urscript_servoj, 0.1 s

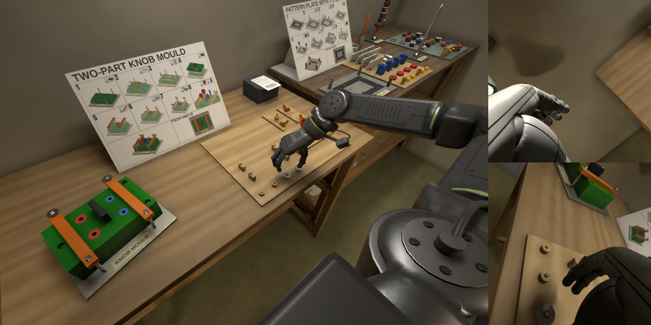R joints 80 96 -97 101 124 -56 -70, 388 -431 61, 0 0 -100, 50 86 0, 48, tips 13 9 105, 20 70 105, 5 70 105, -8 34 56, -18 33 50. L joints -7 118 26 109 103 -64 33, 477 342 345, 0 0 -100, -100 0 0, 81, tips 13 10 103, 18 -89 104, 3 -90 105, -11 -90 102, -24 -88 86. Torso joints 665. Base. Head -38 46. Camera 116 -51 536, 55 -43 -72, -62 -78 0
servoj([1.3993, 1.6704, -1.6873, 1.7619, 2.1620, -0.9724, -1.2268]) # right
rq_move(103) # right
set_thumb([0.013, 0.009, 0.105]) # right
set_index([0.020, 0.070, 0.105]) # right
set_middle([0.005, 0.070, 0.105]) # right
set_ring([-0.008, 0.034, 0.056]) # right
set_little([-0.018, 0.033, 0.050]) # right
servoj([-0.1181, 2.0657, 0.4489, 1.9080, 1.8060, -1.1142, 0.5728]) # left
rq_move(0) # left
set_thumb([0.013, 0.010, 0.103]) # left
set_index([0.018, -0.089, 0.104]) # left
set_middle([0.003, -0.090, 0.105]) # left
set_ring([-0.011, -0.090, 0.102]) # left
set_little([-0.024, -0.088, 0.086]) # left
set_torso([0.665])
set_base([0.000, 0.000, 0.0000])
set_head([-0.6686, 0.7968])

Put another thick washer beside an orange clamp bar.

servoj([1.3981, 1.6759, -1.6875, 1.7694, 2.1577, -0.9606, -1.2250]) # right
rq_move(102) # right
set_thumb([0.013, 0.008, 0.105]) # right
set_index([0.020, 0.069, 0.105]) # right
set_middle([0.005, 0.069, 0.105]) # right
set_ring([-0.009, 0.034, 0.055]) # right
set_little([-0.018, 0.033, 0.051]) # right
servoj([-0.1169, 2.0652, 0.4486, 1.9089, 1.8056, -1.1149, 0.5732]) # left
set_base([0.000, 0.000, 0.0003])
